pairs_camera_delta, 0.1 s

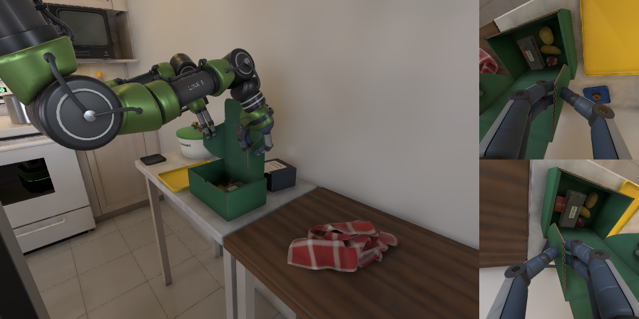R 42 -25 709, -2 70 71, -84 -40 37, 0, tips 0 -8 144, 12 7 146, -12 6 146. L -105 -90 881, 40 89 21, -29 -9 95, 0, tips 0 8 143, 12 -6 146, -12 -6 145. Base. Camera 436, -2 -93 -36

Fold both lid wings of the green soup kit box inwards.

R: position x=-13 y=-1 z=+10 rotation rx=+2.9 ry=+8.1 rz=+4.4 thumb thumb_x=+0 thumb_y=+19 thumb_z=-10 index index_x=+0 index_y=-19 index_z=-8 middle middle_x=+0 middle_y=-16 middle_z=-9 | L: position x=+7 y=+7 z=-13 rotation rx=-1.7 ry=-7.7 rz=-5.6 thumb thumb_x=+0 thumb_y=-18 thumb_z=-10 index index_x=+0 index_y=+17 index_z=-9 middle middle_x=+0 middle_y=+14 middle_z=-8 | base forward=+0 left=+0 turn_left=+0.0
